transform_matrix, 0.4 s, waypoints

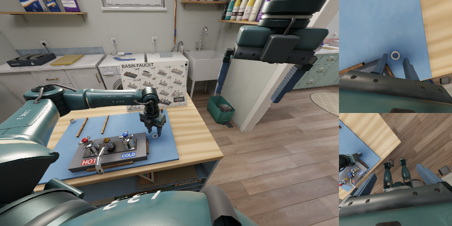R 388 -66 358, 0 0 -100, 0 -100 0, 110. L 432 219 47, 0 0 -100, -10 -100 0, 44. Base. Camera 109 28 493, 71 25 -66, 33 -94 0
right matrix: 1.000 0.001 0.000 0.388 0.001 -1.000 0.001 -0.066 0.000 -0.001 -1.000 0.358; gripper: 0.110
left matrix: 0.995 -0.097 0.002 0.432 -0.097 -0.995 0.000 0.219 0.002 0.000 -1.000 0.047; gripper: 0.044
base: 0.000 0.000 0.000

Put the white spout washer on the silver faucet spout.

right matrix: 1.000 0.001 0.000 0.388 0.001 -1.000 0.001 -0.066 0.000 -0.001 -1.000 0.357
left matrix: 0.995 -0.096 0.002 0.432 -0.096 -0.995 -0.001 0.219 0.002 0.000 -1.000 0.025
